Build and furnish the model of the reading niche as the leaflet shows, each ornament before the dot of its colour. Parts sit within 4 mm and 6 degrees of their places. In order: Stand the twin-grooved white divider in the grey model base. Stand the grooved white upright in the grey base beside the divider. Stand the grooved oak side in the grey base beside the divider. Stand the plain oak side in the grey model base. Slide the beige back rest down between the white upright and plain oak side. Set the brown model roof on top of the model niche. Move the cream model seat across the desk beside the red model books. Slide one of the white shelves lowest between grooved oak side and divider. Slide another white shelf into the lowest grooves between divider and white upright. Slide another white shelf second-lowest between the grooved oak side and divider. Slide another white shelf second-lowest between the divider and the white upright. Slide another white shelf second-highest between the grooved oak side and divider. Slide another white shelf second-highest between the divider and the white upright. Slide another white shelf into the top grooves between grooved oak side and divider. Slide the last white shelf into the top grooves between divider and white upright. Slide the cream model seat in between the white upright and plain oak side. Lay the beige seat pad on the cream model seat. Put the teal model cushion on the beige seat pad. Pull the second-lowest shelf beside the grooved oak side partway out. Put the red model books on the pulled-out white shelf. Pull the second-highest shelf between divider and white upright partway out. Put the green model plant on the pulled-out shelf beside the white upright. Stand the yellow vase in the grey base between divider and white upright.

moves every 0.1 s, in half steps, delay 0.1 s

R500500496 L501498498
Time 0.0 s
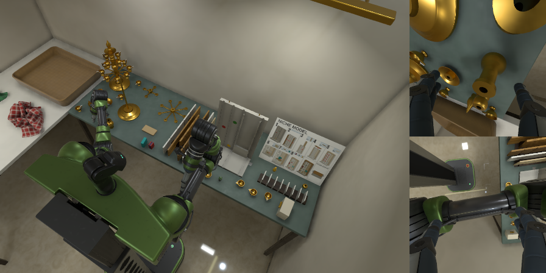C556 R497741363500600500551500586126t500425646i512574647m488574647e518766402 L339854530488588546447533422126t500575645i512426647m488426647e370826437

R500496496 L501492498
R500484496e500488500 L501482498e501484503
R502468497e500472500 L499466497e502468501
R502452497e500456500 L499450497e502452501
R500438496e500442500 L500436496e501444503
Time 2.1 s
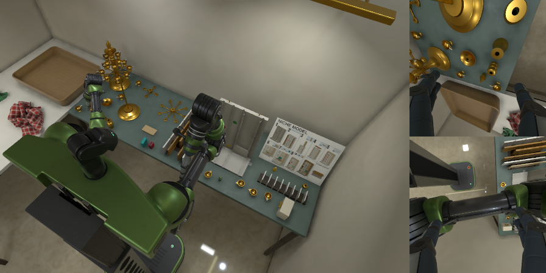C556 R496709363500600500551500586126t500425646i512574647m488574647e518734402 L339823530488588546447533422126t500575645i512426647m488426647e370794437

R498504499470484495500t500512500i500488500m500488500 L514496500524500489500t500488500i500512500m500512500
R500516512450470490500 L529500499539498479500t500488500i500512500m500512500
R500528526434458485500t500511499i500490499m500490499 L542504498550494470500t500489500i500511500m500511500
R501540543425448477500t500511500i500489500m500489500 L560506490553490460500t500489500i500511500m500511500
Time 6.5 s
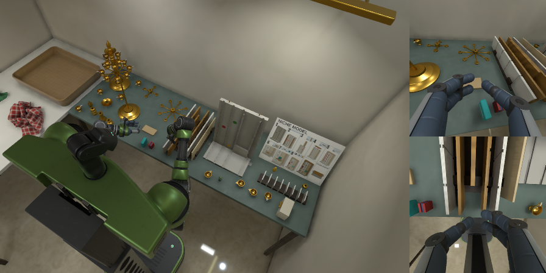C556 R473827455505600499593495465012t500485645i512514647m488514647e480804370 L412826484555551566578497437012t500515646i512486646m488486646e381820375

hold
hold
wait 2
R500498496 L500496496
R501498494 L501496494
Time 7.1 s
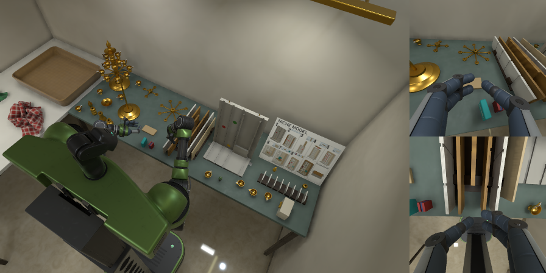C556 R473827455505600498594494465012t500485645i512514647m488514647e480803371 L412826484555552566578497437012t500515646i512486646m488486646e381820375

hold
hold
hold
B501501499
B507505495
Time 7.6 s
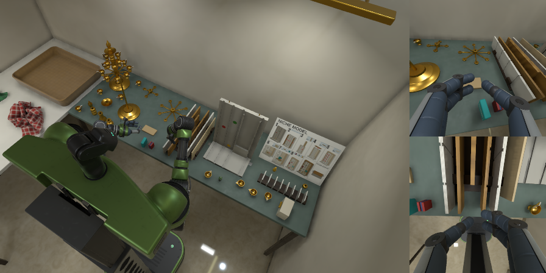C556 R473827455505600498594494465012t500485645i512514647m488514647e480804370 L412826483555551566578497437012t500515646i512486646m488486646e381820375

B519513487
B532522479
B541529473
B545531470
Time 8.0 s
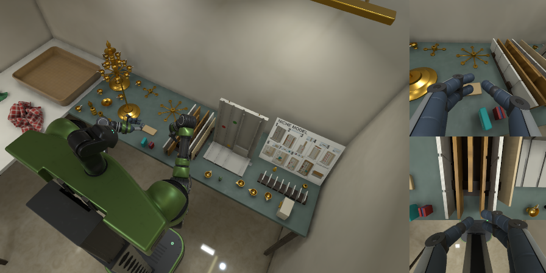C556 R478826462505600499592495461012t500485645i512514647m488514647e482803381 L418825493558551564575498434012t500515646i512486646m488486646e383820391

B543530471
B536526476
B525518483
B512508491
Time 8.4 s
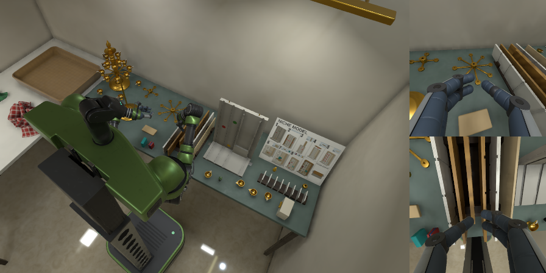C556 R487828481505600497589494454012t500485645i512514647m488514647e484804395 L430827517562552558570497428012t500515646i512486646m488486646e386820413

hold
hold
hold
hold
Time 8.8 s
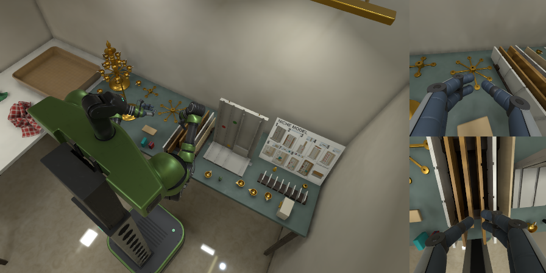C556 R488826480505600498588495453012t500485645i512514647m488514647e484804395 L432825516563551558569498428012t500515646i512486646m488486646e387820413

hold
hold
hold
hold
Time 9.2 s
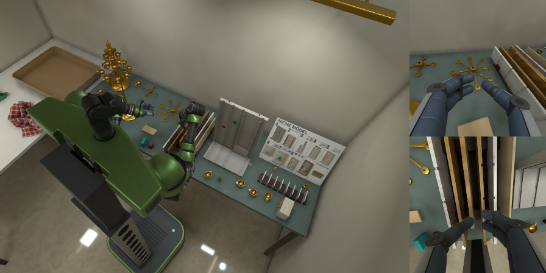C556 R488827481505600497588494453012t500485645i512514647m488514647e484804396 L432826518563552558569497428012t500515646i512486646m488486646e387820414

hold
hold
hold
R493508515
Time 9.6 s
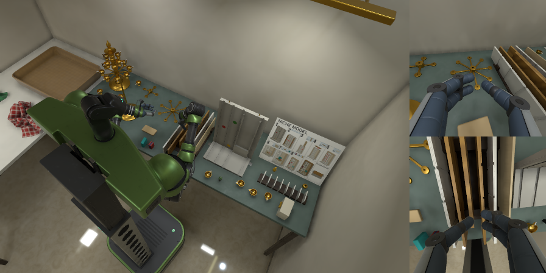C556 R488827481505600498588494453012t500485645i512514647m488514647e484804396 L432826517563551558569497428012t500515646i512486646m488486646e387820414

R484516533
R473528558
R463536581500502500500
R459538592
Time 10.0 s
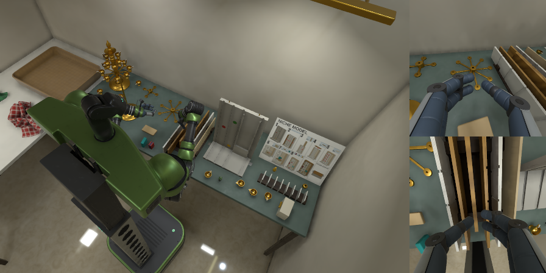C556 R485830487505600497588494453012t500485645i512514647m488514647e483800401 L432826517563551558569497428012t500515646i512486646m488486646e387820414

R458538594
R466536578
R474532557
R485524531
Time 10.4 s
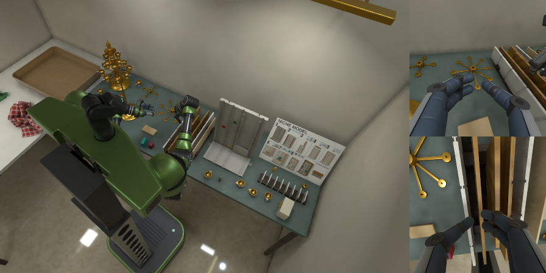C556 R479837502505600496588494453012t500485645i512514647m488514647e481792411 L432826517563552558569497428012t500515646i512486646m488486646e387820414

R493516515
hold
R499502502502500501500
R498500499
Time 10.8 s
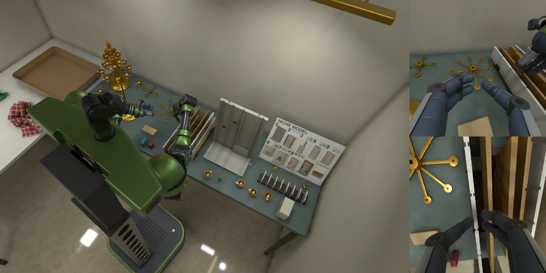C556 R478840505505600497588494452012t500485645i512514647m488514647e481790413 L432826517563552558569497428012t500515646i512486646m488486646e387820414

hold
hold
hold
R501514498
R501530498
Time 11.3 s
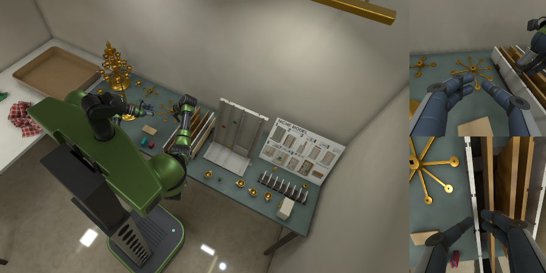C556 R477840505505600497588495452012t500485645i512514647m488514647e481790413 L432826517563552558569497428012t500515646i512486646m488486646e387820414

R501544498502500501500
R500546500
R501542498
R501534498
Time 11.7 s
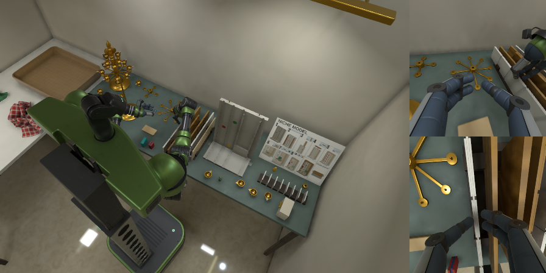C556 R477848506504600498588495452012t500485645i512514647m488514647e481790412 L432826517563552558569497428012t500515646i512486646m488486646e387820414

R499524497
R500518496
Ri500501500
R503518495
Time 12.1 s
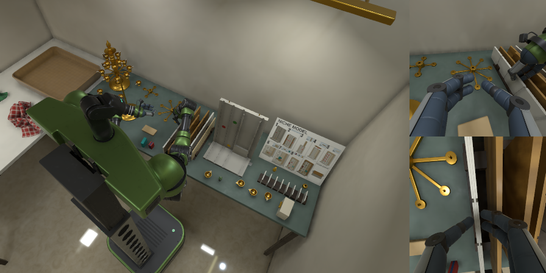C556 R477849506505600498588495452011t500485645i512513646m488513646e481790413 L431826517563551558569497428012t500515646i512486646m488486646e387820414

Ri500502500m500502500
Ri500502501m500502501
Ri500503501m500503501
R501518494501500503500
hold
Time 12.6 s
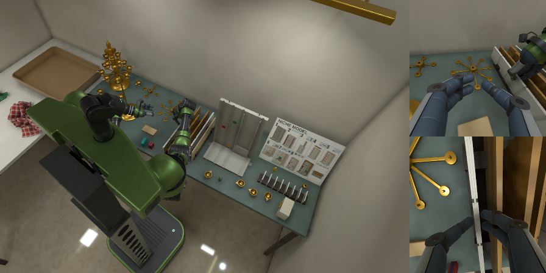C556 R477849506506600498588494452012t500485645i512514646m488514646e481789413 L431826517563551558569497428012t500515646i512486646m488486646e387820414

Ri500502501
Rt500505500i500496501m500497501
Ri500496500
Rt500505500i500495500m500496500
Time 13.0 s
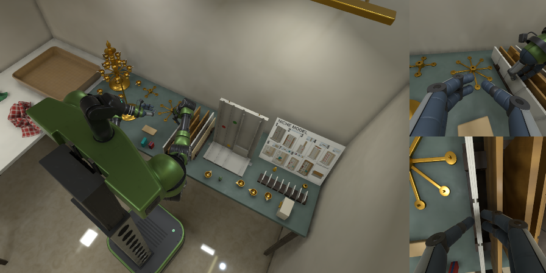C556 R477849506506600498587494452008t500488646i512512647m488513647e481789413 L431826517563551558569497428012t500515646i512486646m488486646e387820414

Rt500501500i500495500m500495500
Rt500504498i500497499m500497499
Rt500513494i500491496m500491496
Rt500522488i500487493m500488494
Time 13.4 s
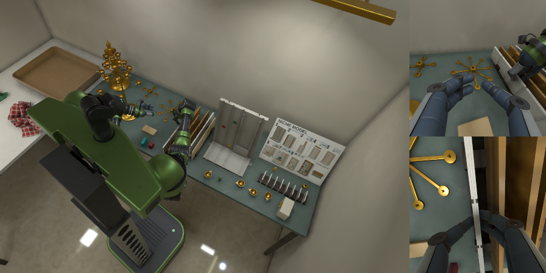C556 R477851506505600498588494452004t500488645i512510646m488509646e481790413 L432826517563552558569497428012t500515646i512486646m488486646e387820414

Rt500524487i500485492m500486493
R504496493t500523488
R504478493i500485493m500485493
R504456493
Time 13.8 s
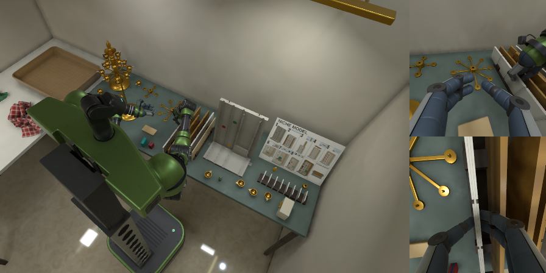C556 R477850506505600498588495452003t500489645i512509646m488509646e481790413 L431826517563552558569497428012t500515646i512486646m488486646e387820414

R506432494503500502500
R510410495509500508500
R522388490520502517500
R535374482533502523500
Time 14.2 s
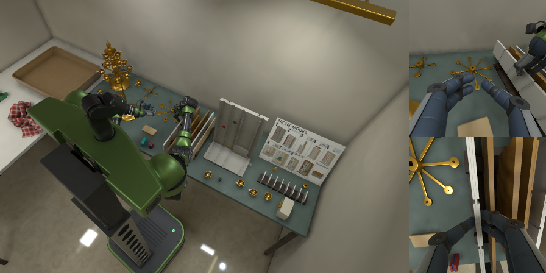C556 R478840506502600501588498452003t500490645i512510646m488510646e481791412 L432826517563551558569497428012t500515646i512486646m488486646e387820414

R548370469542500527500
R559376454549496524500
R568384444553496517500
R575396436556496509500
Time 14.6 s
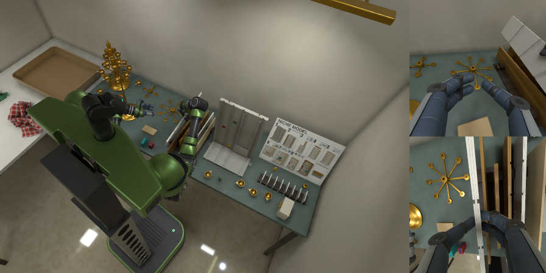C556 R486819502488596524586522455003t500490645i512510646m488510646e487798403 L432826517563551558569497428012t500515646i512486646m488486646e387820414

R577408433557498500500
R578422431556500493500
R577434430556502486500
R573442428555502480500
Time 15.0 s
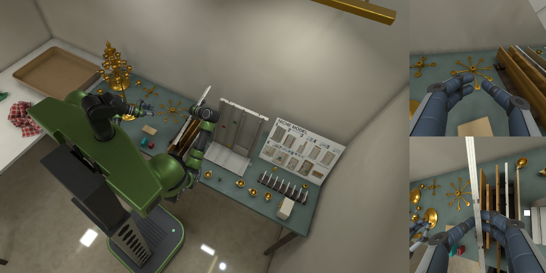C556 R500803491489581557587535466003t500490645i512510646m488510646e492808385 L432826517563551558569497428012t500515646i512486646m488486646e387820414

R566448428554502477500
R556450426554500475500
R545450424552500474500t500521489i500483492m500484492
R535450421553500472500
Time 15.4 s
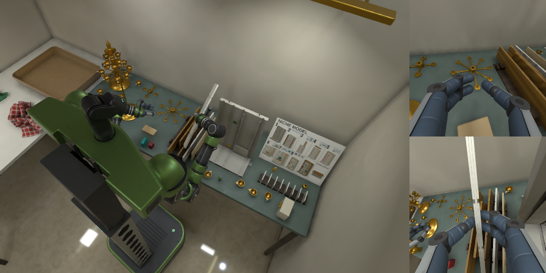C556 R511794480499561579592532477003t500490645i512510646m488510646e490814371 L432826517563551558569497428012t500515646i512486646m488486646e387820414

R527452420551502471500
R524458421551504471500
R524466423550508470500
R533482429547516470500
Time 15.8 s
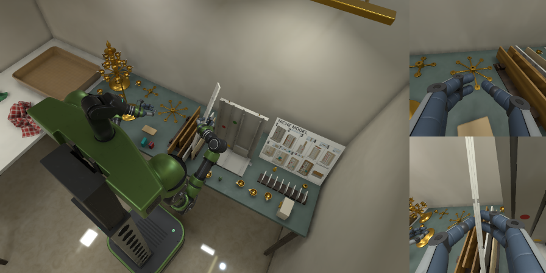C556 R515787467508535593596523483003t500490645i512510646m488510646e483818356 L432826517563551558569497428012t500515646i512486646m488486646e387820414

R544502433542524470500
R557528439534534472500
R570556445527542472500
R574578450516546475500
